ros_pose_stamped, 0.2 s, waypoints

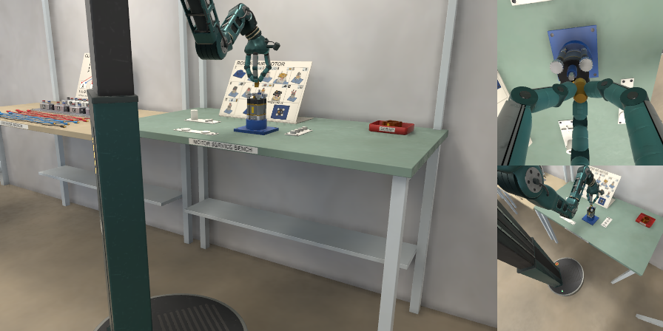R 452 315 1058, 0 -1 -100, -100 3 0, 11, tips 0 -14 151, 12 7 151, -12 7 151. Base. Camera -227 -1204 1166, 38 89 -26, 92 -39 0
pose: {position: {x: 0.4516, y: 0.3147, z: 1.0584}, orientation: {x: 0.698, y: -0.716, z: 0.002, w: 0.003}}
gripper: {position: 0.0109}
thumb: {thumb_x: 0.0000, thumb_y: -0.0136, thumb_z: 0.1506}
index: {index_x: 0.0124, index_y: 0.0071, index_z: 0.1509}
middle: {middle_x: -0.0116, middle_y: 0.0067, middle_z: 0.1506}
base: {forward: 0.0000, left: 0.0000, turn_left: 0.000}

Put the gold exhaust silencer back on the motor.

pose: {position: {x: 0.4515, y: 0.3363, z: 1.0372}, orientation: {x: 0.722, y: -0.691, z: -0.003, w: -0.001}}
gripper: {position: 0.0000}
thumb: {thumb_x: 0.0000, thumb_y: 0.0002, thumb_z: 0.1435}
index: {index_x: -0.0066, index_y: -0.0038, index_z: 0.1389}
middle: {middle_x: 0.0064, middle_y: -0.0043, middle_z: 0.1386}
base: {forward: -0.0007, left: 0.0000, turn_left: 0.000}
